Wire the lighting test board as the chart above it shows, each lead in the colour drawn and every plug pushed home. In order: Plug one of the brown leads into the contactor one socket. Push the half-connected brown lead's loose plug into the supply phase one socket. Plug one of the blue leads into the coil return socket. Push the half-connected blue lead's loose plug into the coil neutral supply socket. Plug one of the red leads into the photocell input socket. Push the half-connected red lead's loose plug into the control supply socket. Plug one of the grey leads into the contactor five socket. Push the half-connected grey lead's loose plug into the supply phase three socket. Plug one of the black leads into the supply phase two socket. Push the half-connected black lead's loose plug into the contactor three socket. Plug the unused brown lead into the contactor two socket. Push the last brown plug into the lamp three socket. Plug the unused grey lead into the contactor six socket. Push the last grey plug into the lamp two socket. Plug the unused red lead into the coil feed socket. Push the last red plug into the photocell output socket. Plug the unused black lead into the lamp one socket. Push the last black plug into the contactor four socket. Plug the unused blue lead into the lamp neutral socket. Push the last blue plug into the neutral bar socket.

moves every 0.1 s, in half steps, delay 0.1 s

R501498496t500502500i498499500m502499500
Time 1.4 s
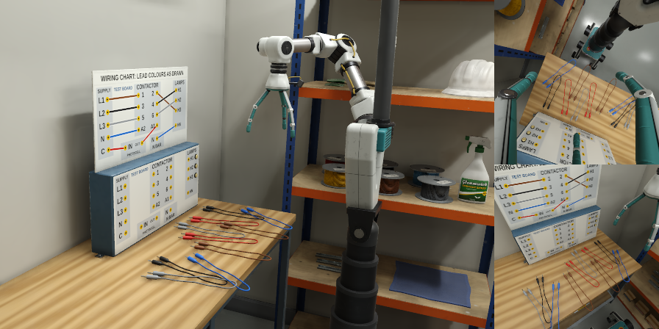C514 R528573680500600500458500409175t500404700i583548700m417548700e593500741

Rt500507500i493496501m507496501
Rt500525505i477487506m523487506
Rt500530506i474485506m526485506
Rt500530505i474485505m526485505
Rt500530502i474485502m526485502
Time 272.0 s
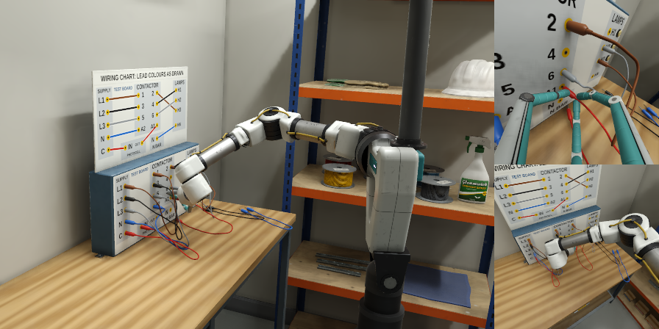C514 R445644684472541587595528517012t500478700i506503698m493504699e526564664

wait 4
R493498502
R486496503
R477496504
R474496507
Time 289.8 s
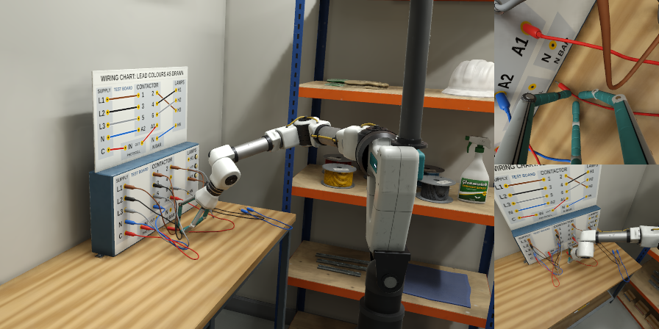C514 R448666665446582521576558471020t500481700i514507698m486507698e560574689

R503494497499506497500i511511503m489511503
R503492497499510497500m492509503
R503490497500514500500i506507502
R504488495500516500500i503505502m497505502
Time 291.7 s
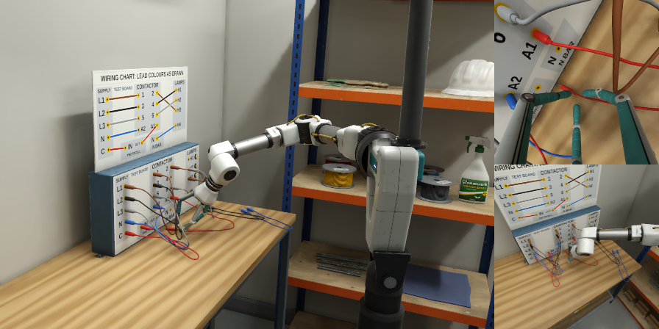C514 R447663665446582518578557475027t500481699i517510700m482510700e561573689

R469502508
R463502508
R462504505
R468510505
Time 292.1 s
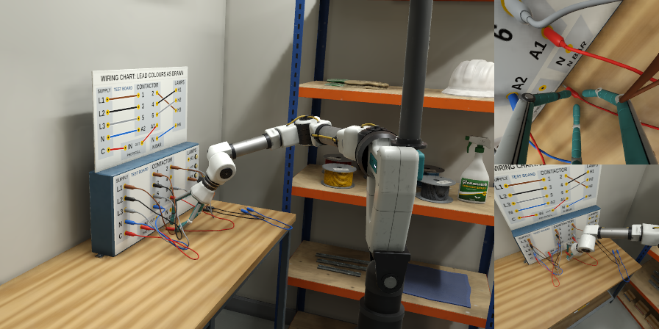C514 R442664667444582512580557483027t500481699i517510700m482510700e561573689

R476514502
R487512502
hold
hold
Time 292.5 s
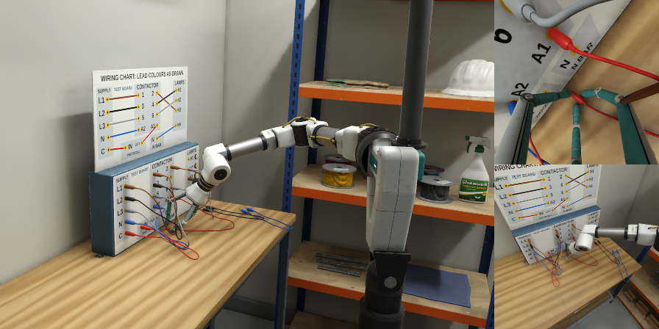C514 R438665667444582512580558483025t500481699i517509699m483508699e557575688

Rm499502500
Ri501502501
Ri501503501m499503501
Ri476488490m523488490
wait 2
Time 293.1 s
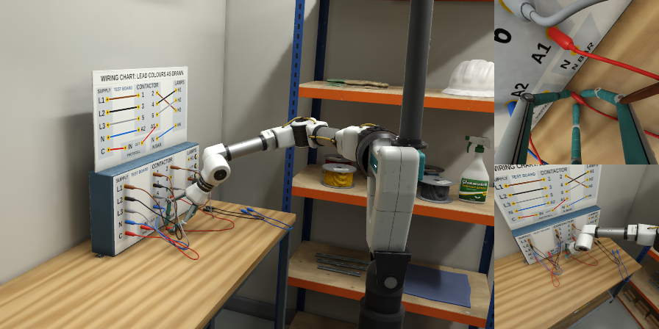C514 R438666668444582512580557483014t500481699i510503696m490503696e557575687

Ri485498495m516498495
Ri486501496m515500496
Rt500499501m515501496
Rt500500501
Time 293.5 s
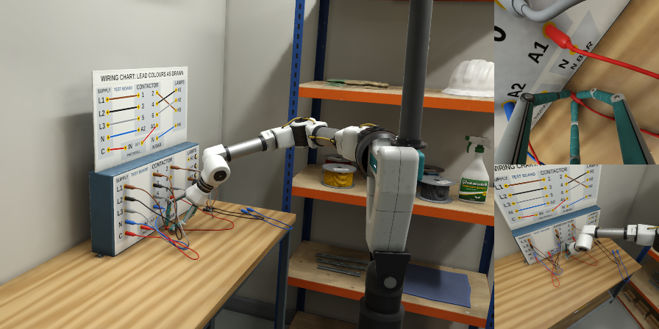C514 R438666668444582512580557482014t500480699i509502696m490502696e557575687

hold
hold
hold
hold
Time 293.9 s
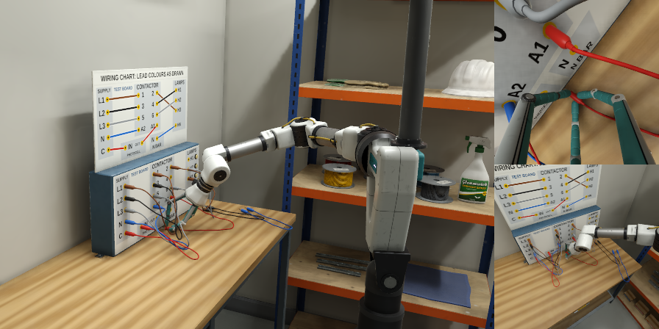C514 R438666668444582512580557482014t500480700i510502696m490503696e557575687

hold
hold
hold
hold
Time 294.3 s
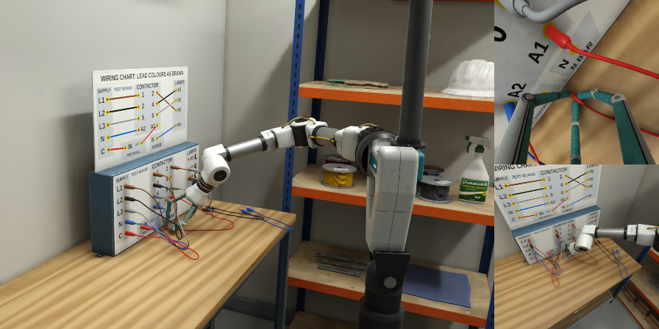C514 R438666668444582512580557482014t500480700i510502696m490503696e557575687

hold
hold
R519486488498508499500e505488504
R535474479496516501500
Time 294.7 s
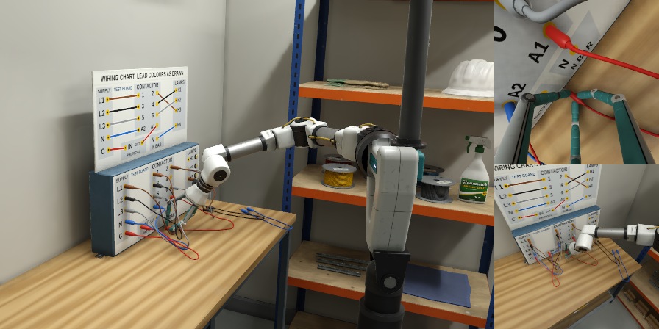C514 R438666668444582512580557482014t500480700i510502696m490503696e557575687

R539468474483522505500
R530468475471522509500
R520474482462518512500
R513476483457512514500
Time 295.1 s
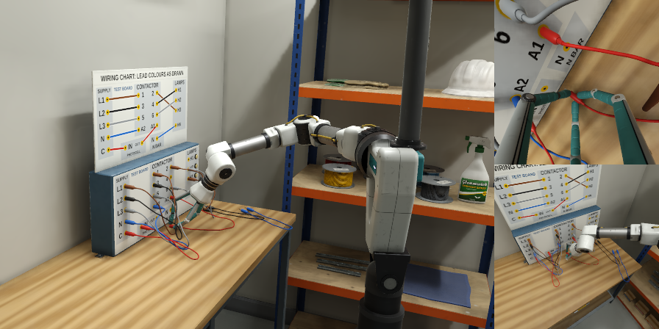C514 R442662664443582512577557471014t500480700i510502696m490503696e561573689

R511474487456506516500
R512472490455502518500
R508472490454500520500
R499476491454500520500
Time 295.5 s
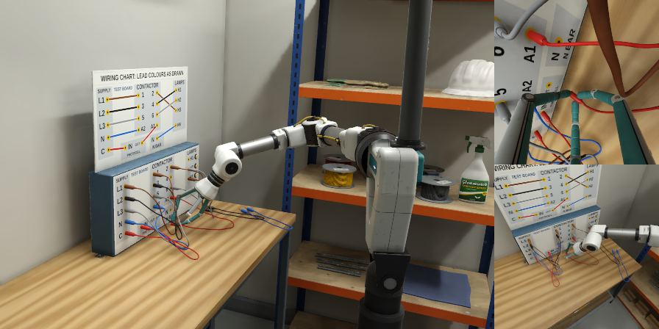C514 R444659661438578495570553453014t500480700i510502696m490503696e570575693

R484484498462500516500
R471492504472502513500
R469498508
R475498504
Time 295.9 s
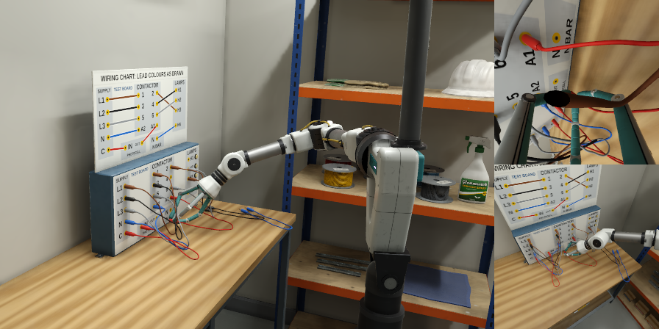C514 R442656660431570479566548442014t500480700i510502696m490503696e575578694

R484496503
R491496501499500502500
R494496498
hold
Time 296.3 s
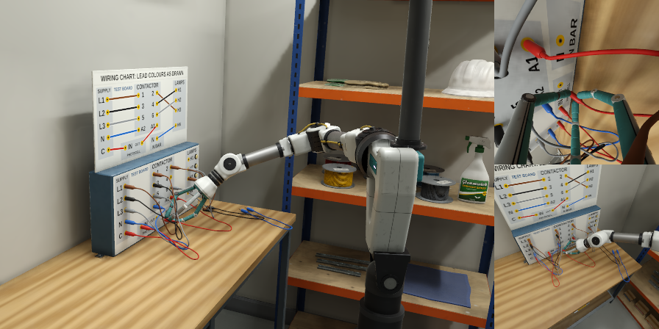C514 R438656661430567477565547440014t500480700i510502696m490503696e573580693

hold
R501496496
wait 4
R502496494
hold
hold
hold
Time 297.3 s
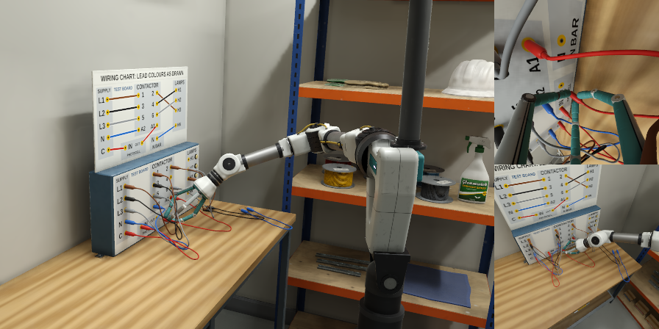C514 R437656661430567477565547440014t500480700i510502696m490503696e573580693

R495494496499506497500
R487494500499510497500
R483494500499510497500
R482496502
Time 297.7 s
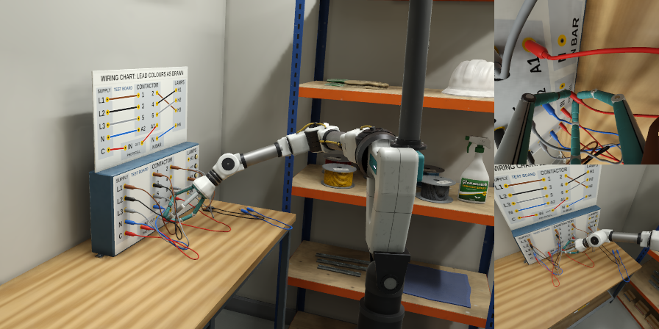C514 R436656661430568479563546438014t500480700i510502696m490503696e572580693

R486496503
R485494505
R485494505
R488492504
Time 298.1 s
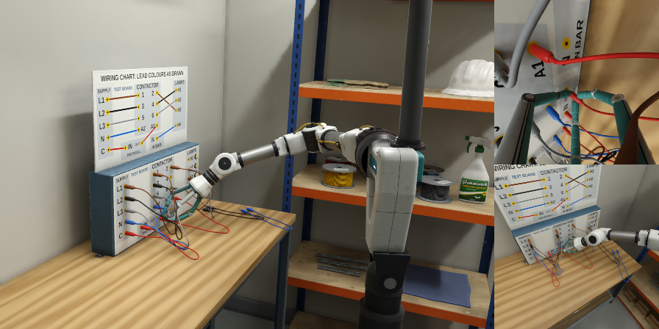C514 R433656663430568480562545436014t500480700i510503696m490503696e569580692

R490492503
hold
R493494502
hold
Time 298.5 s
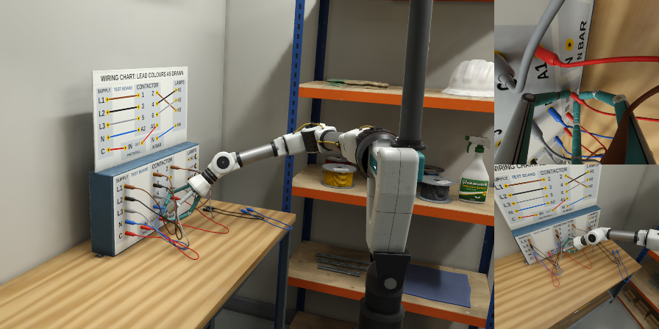C514 R432655663430568480563545436016t500480700i510506697m491506696e568580692

hold
R496496499
hold
hold
Ri478487489m522486489
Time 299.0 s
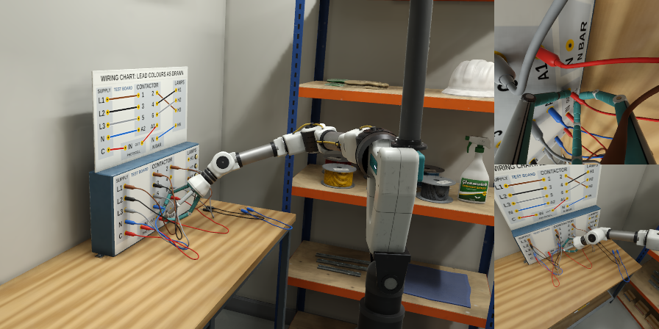C514 R432655663430568480563545436016t500480700i510506697m491507696e568581691

hold
Rm521487490
Ri479495492m520494492
Rm520495492
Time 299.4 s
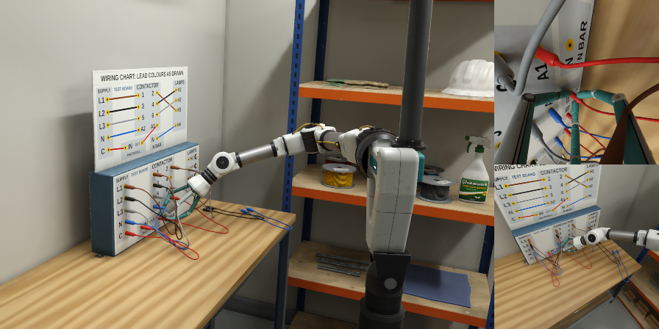C514 R432655663430568480563545436013t500480700i510501695m491501695e568581691

hold
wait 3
R496494499
R494494500
hold
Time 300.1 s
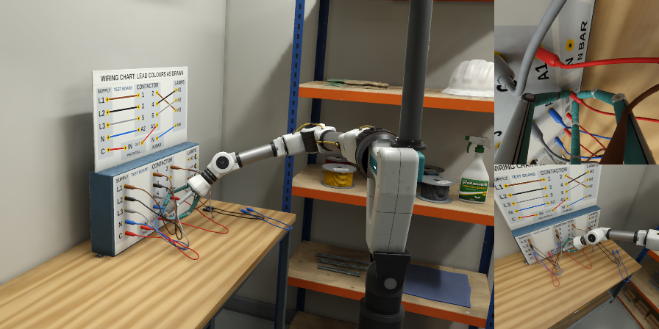C514 R432655663430568480563545436013t500480700i510502696m491502695e568581691

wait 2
R496496499
hold
Ri489497496m510497496
R501496496i500500501m500500501
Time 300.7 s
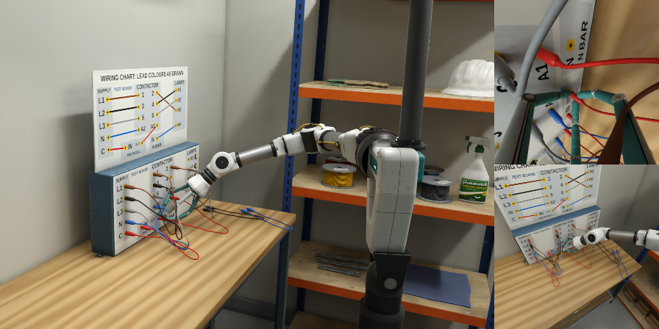C514 R431655663430568480563545436014t500480700i510502696m491502695e567581691

R504496495t500499500i501500500m499500500
R509498493t500498500i501500500m499500500e504494501
R512498490t500497500i501501499m499501499
R517500487500496500500t500497500i501502500
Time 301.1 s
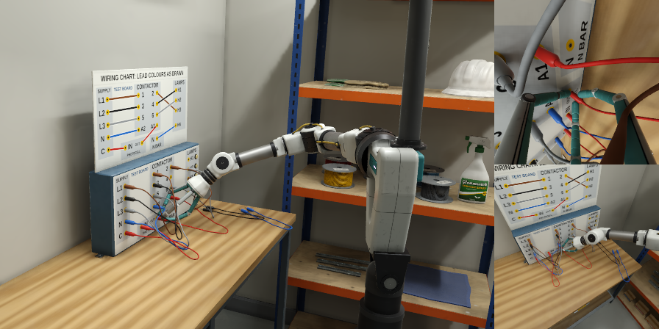C514 R432656663430568480562545436017t500479700i512503696m489503696e568580691

R520500486501494503500m499501500
R522502487501490503500
R519500490501492503500i502501501m498502501
R514498492t500501500
